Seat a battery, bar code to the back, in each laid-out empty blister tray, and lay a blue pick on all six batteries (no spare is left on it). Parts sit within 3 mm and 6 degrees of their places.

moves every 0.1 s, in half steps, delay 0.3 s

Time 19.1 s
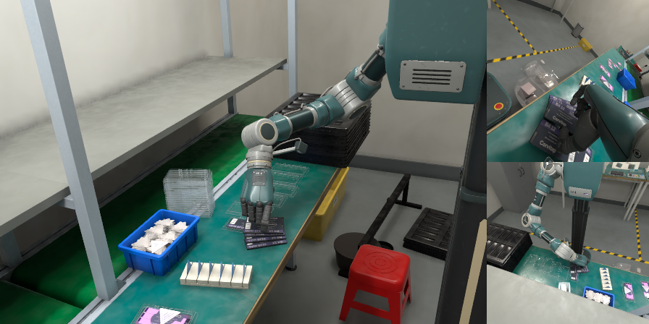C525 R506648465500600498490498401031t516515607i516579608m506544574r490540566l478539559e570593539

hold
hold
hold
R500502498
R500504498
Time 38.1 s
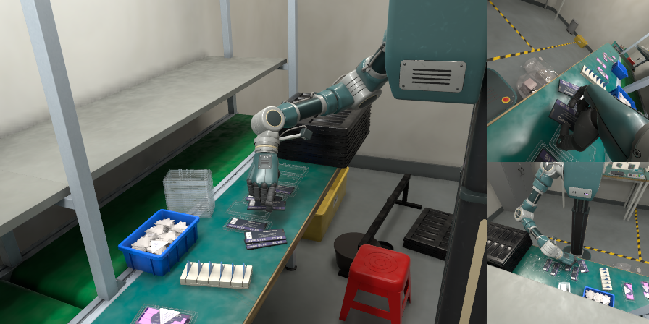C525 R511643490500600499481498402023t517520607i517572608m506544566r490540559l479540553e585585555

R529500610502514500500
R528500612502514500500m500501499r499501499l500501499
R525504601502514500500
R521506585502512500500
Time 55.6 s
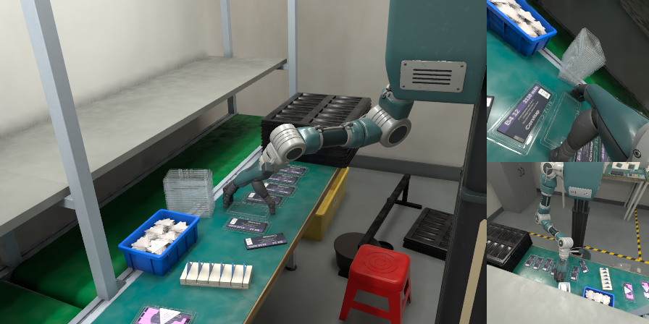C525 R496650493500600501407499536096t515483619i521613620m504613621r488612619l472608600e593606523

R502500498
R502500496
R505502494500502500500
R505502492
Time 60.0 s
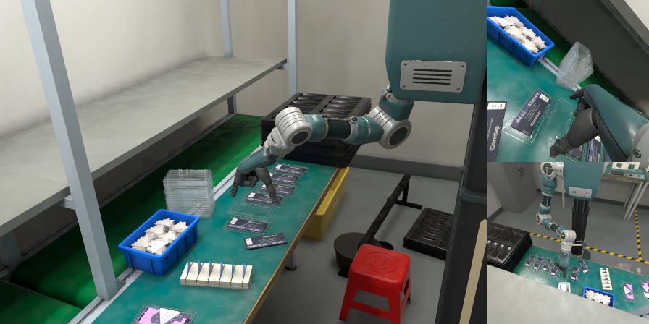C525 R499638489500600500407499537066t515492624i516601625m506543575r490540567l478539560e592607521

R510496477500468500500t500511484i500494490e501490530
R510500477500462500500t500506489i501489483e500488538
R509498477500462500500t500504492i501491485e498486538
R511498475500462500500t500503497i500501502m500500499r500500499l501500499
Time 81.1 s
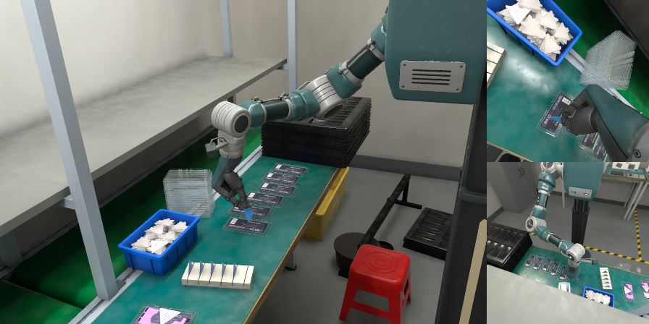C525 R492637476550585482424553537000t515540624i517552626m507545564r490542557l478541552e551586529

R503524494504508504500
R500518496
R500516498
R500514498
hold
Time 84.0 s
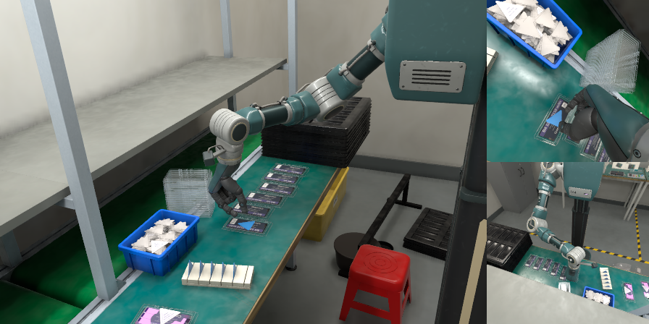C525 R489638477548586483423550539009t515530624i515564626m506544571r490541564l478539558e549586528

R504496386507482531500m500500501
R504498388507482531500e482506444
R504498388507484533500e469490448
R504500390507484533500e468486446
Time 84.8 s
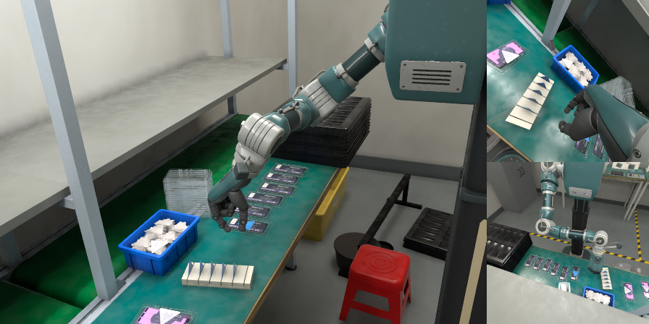C525 R488632439513599497404513523008t515530624i515563626m506544574r490540566l479539560e541585508

R503518476501498506500
R501514490
R500508498
hold
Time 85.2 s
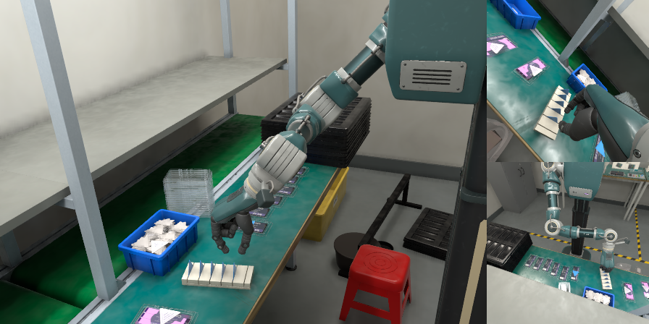C525 R488634426501600501401501516008t515530624i515563626m506544574r490540566l479539560e542586500

hold
hold
hold
hold
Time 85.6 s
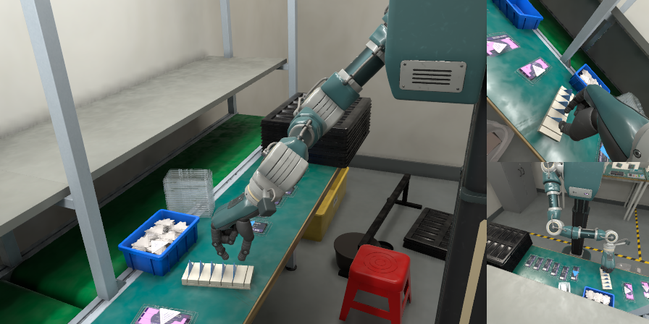C525 R488636425500600500401500516008t515530624i515563626m506544574r490540566l479539560e542587499

hold
R502500502
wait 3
R504510498t500501500i500497500
R508520499498498502500t500506499i501493498m500500498r500500499l500500499e516518500
R508522499t499502500i500498500m500499500r500500501l500499500e522522498
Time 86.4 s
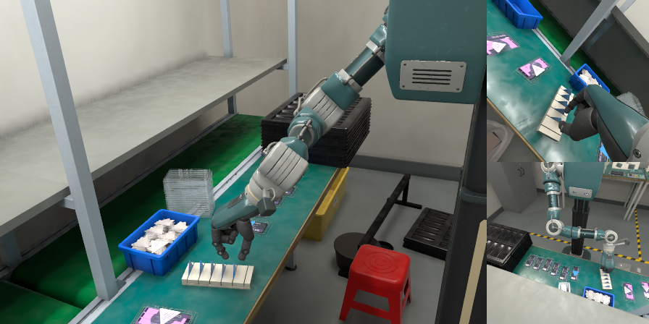C525 R488636426500600500401500516008t515530624i515563626m506544574r490540566l479539560e542587500

R506518501t500502499i501497499r500501500l500499500e521520494
R500512500500500500500t501505499i501495499m500500498r500501498l500501498
R500512500t500500501i500501500m500501500r499500500l500501500
R500506498t500498501r500499501
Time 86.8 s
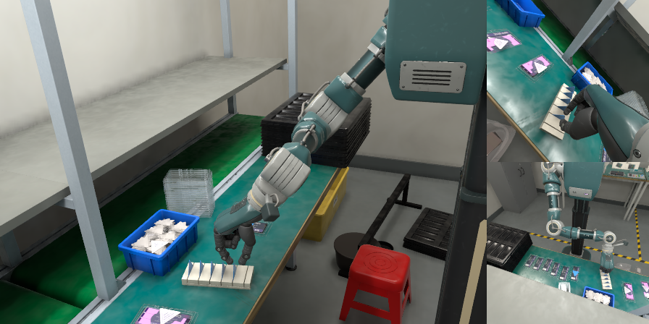C525 R489640426500600499401500515003t515533624i516559625m506543574r490540566l479538559e546590499

hold
hold
hold
Rt500503500i500499500
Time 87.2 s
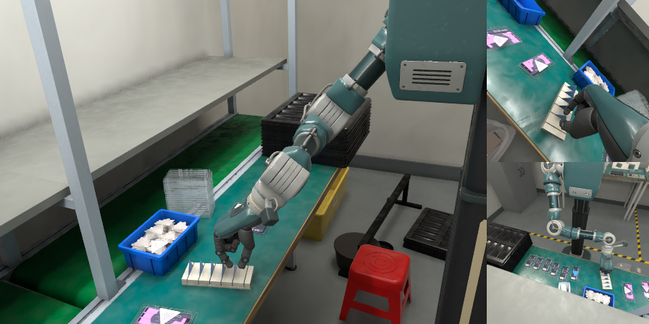C525 R488641426500600500401500515004t515533624i516560625m506544574r490540566l479539559e546591499

Rt500505500i500497500
Rt500505500i500496500
Rt499505500i500496500
Rt499505500i500496500
Rt500505500i501496500
R500500500t500501500i500499500
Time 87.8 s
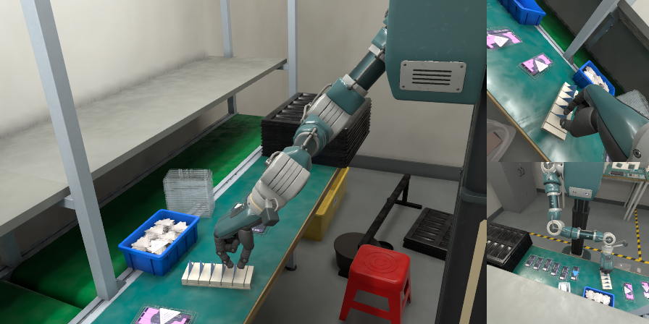C525 R488641425500600500401500515000t515538624i516557625m506544574r490540566l479539559e546591499

Rt501505498i501495498m500499499r500501499l500500499
R500500500t501507497i501494497m500500497r500500497l501500497
Rt501508497i501493497m500500497
Ri501493498m500500497r500500497l501500497
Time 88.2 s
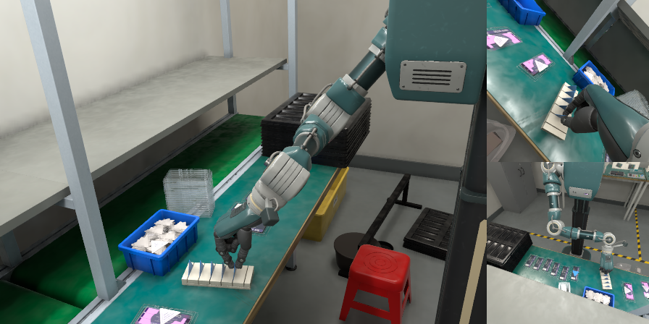C525 R488641426500600500401500515000t515541625i516555626m506544574r490540566l479539559e546591499

Rm500500497r500500497
R502498500m500500497r500500497l500500498
R502496500
R500494500m500500497r500501497l500501498
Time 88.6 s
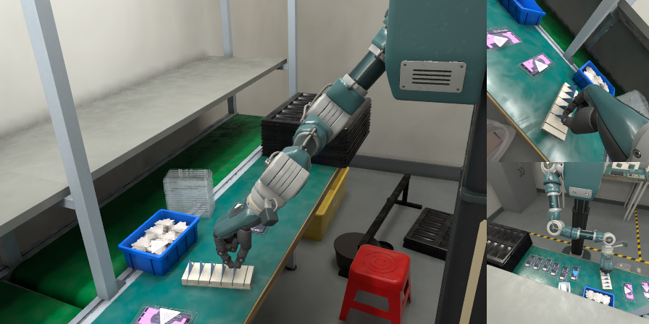C525 R488641426500600500401500515000t515542624i516554625m506544570r490540562l479539556e546591499

R500486500
R502476502
R504468517m500500498r499501499l500501499
R506466539500502498500
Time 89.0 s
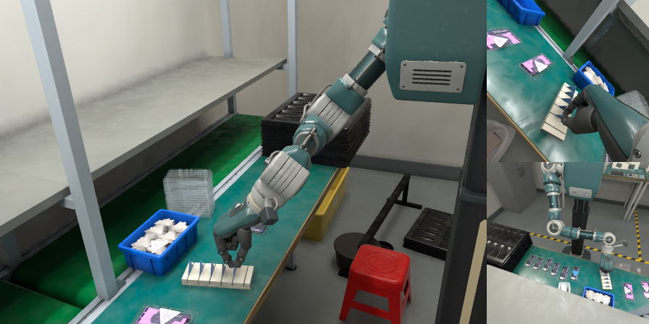C525 R488641426500600500401500515000t515542624i516554625m507544567r490540559l479540553e546591499

R507474571499504492500
R508486595498508486500e512496578
R506494609494514479500e515494584
R506498611493516473500
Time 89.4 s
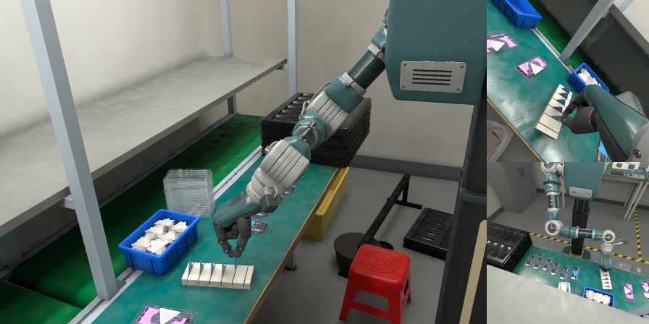C525 R489634431501600499401501516000t515542624i516554625m507544565r490541558l478541552e546590506

R506500609493516471500
R508500610495516471500
R508500610495516473500e523486565
R506502609495516473500e521482563
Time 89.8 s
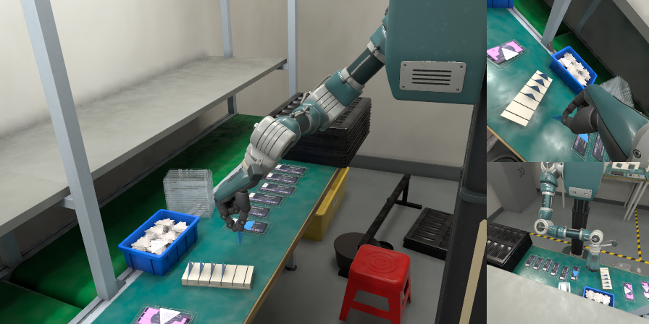C525 R490633453516599494405517525000t515542624i516554625m507544565r490541558l478541552e550589522

R506504609493516471500e520482556
R507506605493516471500e521484550
R507512589494514477500
R505518569498512482500
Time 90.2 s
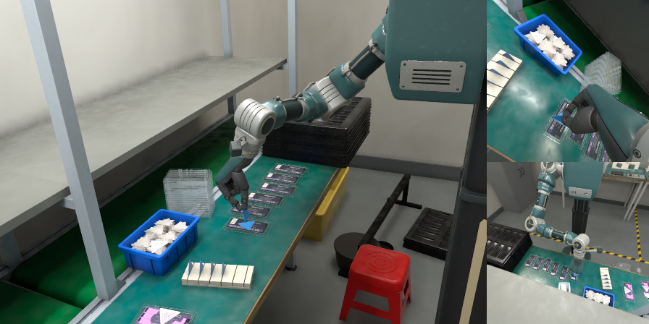C525 R492633475534593488413536534000t515542624i516554625m507544565r490541558l478541552e555586535

R504522541499508488500
R502522520499504492500
R501516506
R500508502
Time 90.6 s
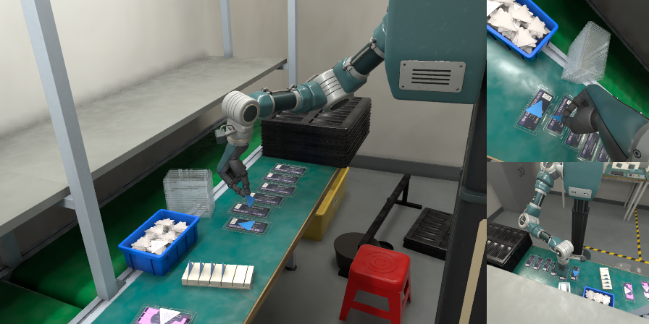C525 R494636492546586480423550540000t515542624i516554625m507544565r490541558l478541552e558585540

R500502498
hold
hold
hold
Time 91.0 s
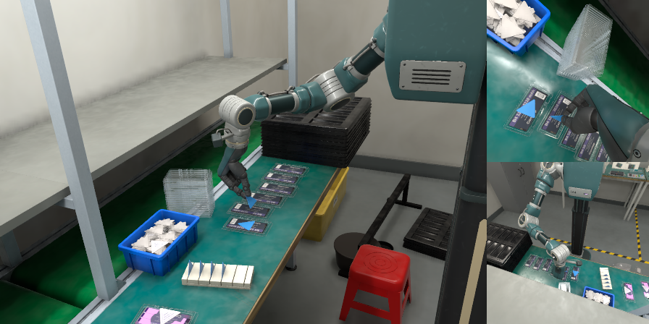C525 R494639494548585479425552541000t515542624i516554625m507544565r490541558l478541552e559585540

hold
hold
R500498496
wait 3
R502512496502500502500
R504522496501500506500
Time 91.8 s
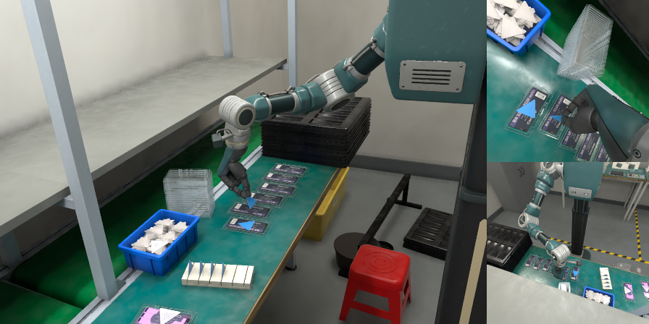C525 R494639494548585479425552541000t515542624i516554625m507544565r490541558l478541552e558585540

R504522496
R502512498
hold
hold
hold
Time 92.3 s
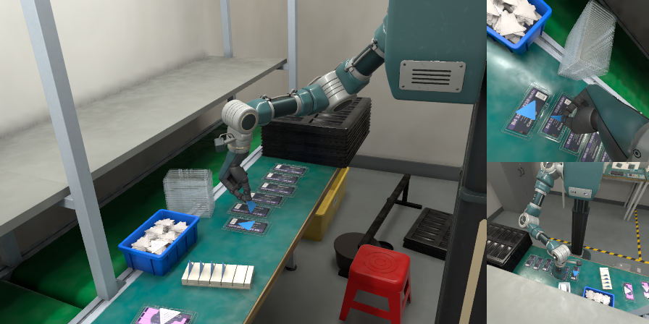C525 R494642494546587480424550541000t515542624i516554625m507544565r490541558l478541552e560586540

R502500500
R502502500500502500500
Rt500506498r500501499
hold
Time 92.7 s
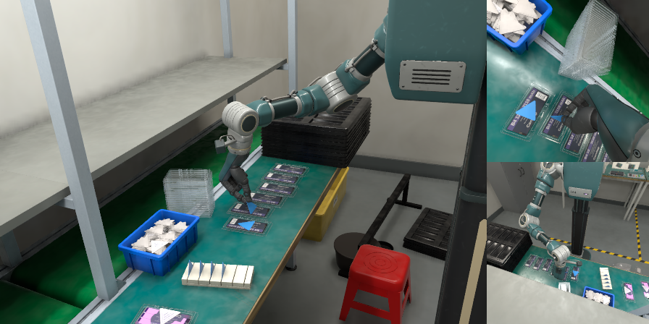C525 R494643494546587480424550541000t515542624i516554625m507544565r490541558l478541552e560586540

hold
Rt501503499i501496499
R500500498502498500500t501500500i500500501
Rt500499500i500501500
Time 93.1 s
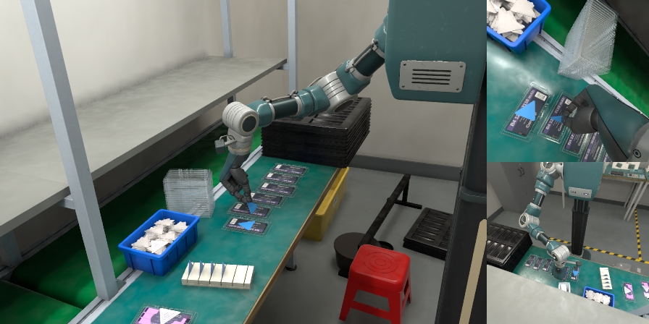C525 R494643494546587479424550542000t515542624i516554625m507544565r490542557l478541552e560587540

R500500498500498500500t500499500i500501499
Rt500498500i500503499
Rt500498499i499508500
R500498498t500491500i498513500m500500504r500498503l500499502
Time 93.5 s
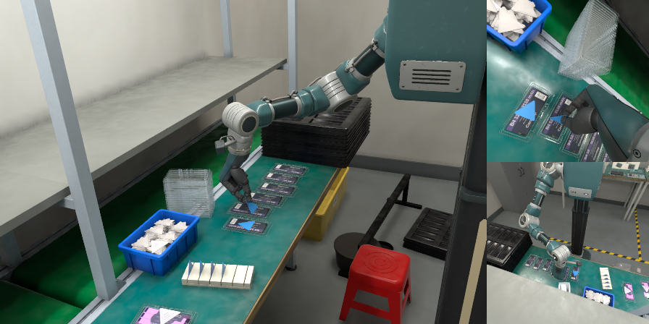C525 R494643494546587480423550541000t515540624i517553626m507544565r490542557l478541552e560586540

R498498500500498500500i499506499m500499505r500499504
R492494503m500500503l501498503
R483486504m500500502r500500502l501498503
R486458502m500500502r500500502l501499503
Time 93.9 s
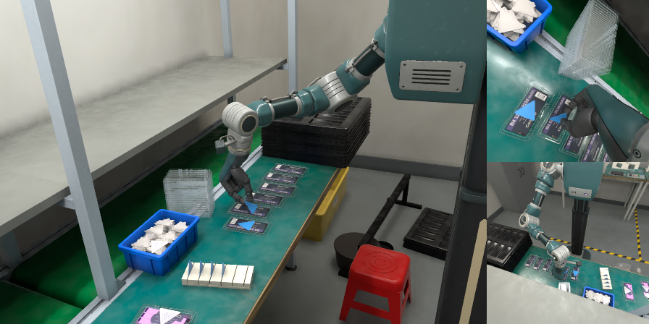C525 R494643494546587480423550540006t515533624i515564626m507544568r490541560l478541554e560586540

R491434493502500502500r500500502l500499502
R491438455503494510500m500500502r500500502l500500502
R489464410506488519500m500500502r500500502e469498469
R490484382508486523500m500500502r500500502l501500502
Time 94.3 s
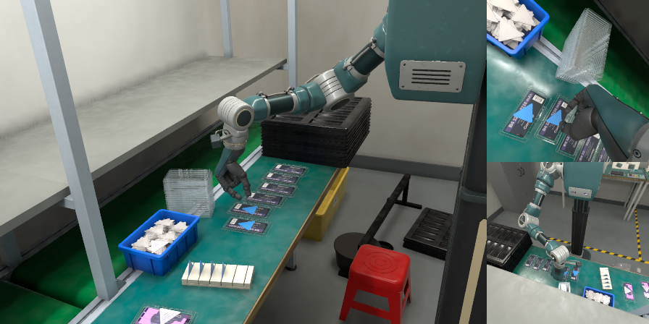C525 R491636495546587481423549540007t515531624i515563625m507543570r490541563l479539557e558584541

R489492376507486525500m499500502r500500502
R491498376505484525500m499500502
R489498378505484527500l500501500
R489500378507486527500e469506428
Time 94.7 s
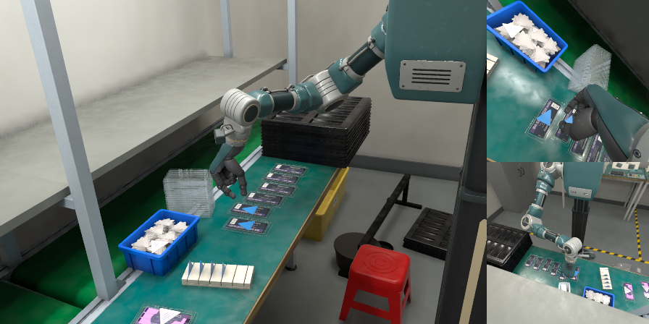C525 R488631475534593488413536535007t515531624i515563625m506543573r490541565l479538559e551585532

R489500378507486527500e466498426
R489500378507484525500e457482429
R490502382505486525500e461482428
R492510401504488523500e479496429
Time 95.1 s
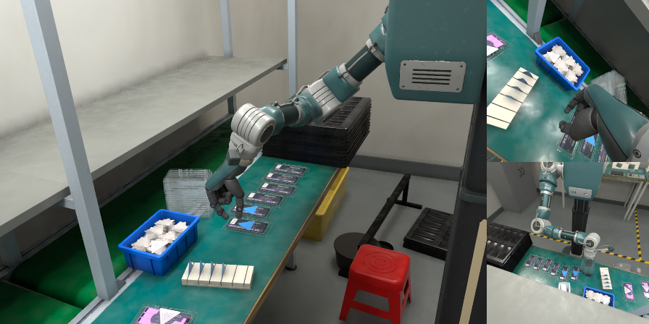C525 R485631450517598495405518526007t515531624i515563625m506543574r490541566l479539559e545586517

R494516421504490517500e499510438
R497520449503494510500
R499520472
R501516490
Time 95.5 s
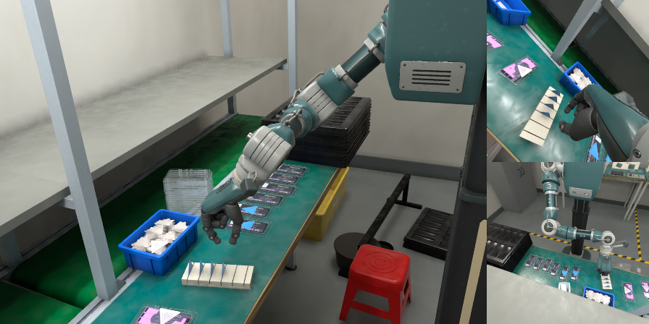C525 R483633430503600500402503517007t515531624i515563625m506543574r490541566l479539559e540585502

R502508498498498502500
R502502500
R502500500500500500500
hold
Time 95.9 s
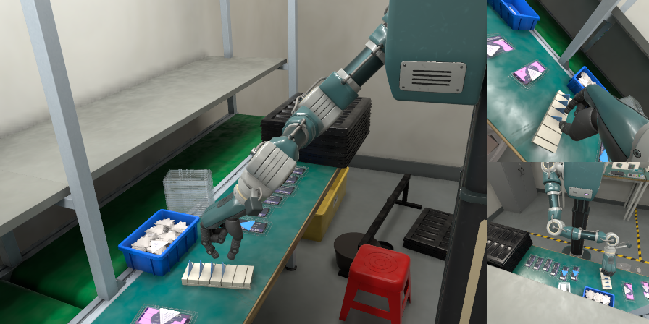C525 R482636426500600500401500516007t515531624i515563625m506543574r490541566l479539559e541586499

hold
hold
hold
hold
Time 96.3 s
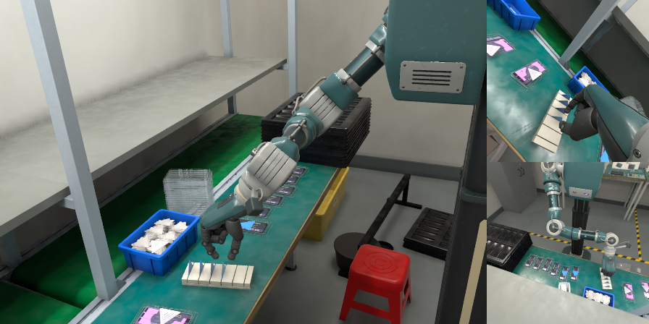C525 R482636426500600500401500516007t515531624i515563625m506543574r490541566l479539559e541586499

R502498502
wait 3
R502518500
R502532500t500505499i500497499m500500499r500500499l500500499
R502530500t500502500i500499500m500501500r500499500l500499500
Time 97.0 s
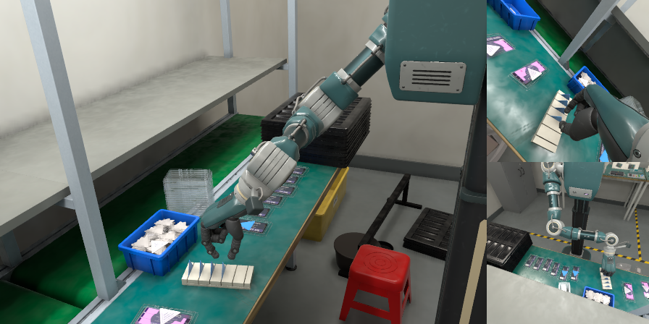C525 R482636427500600500401500516007t515531624i515563625m506543574r490541566l479539559e541586499

R502516498
R502506498t501504499i501496499m500500499r500500499l501500499
Rt500499500i500500501m500500501r500501500l500501500
R502500500t501503499i500498499m500499500
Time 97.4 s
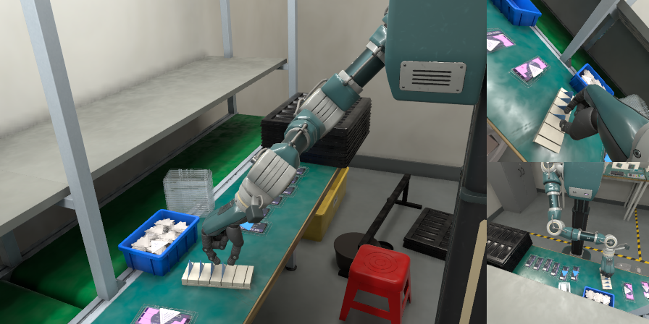C525 R482641427500600500401500516005t515533624i516562625m506544574r490540566l478539559e542588498

Rt500498501i499501501m500500501r500500501l500500501
Rt500501500i500499500
R500500500t500499501i500501501
Rt500504500i501496500
R498498500i500496500
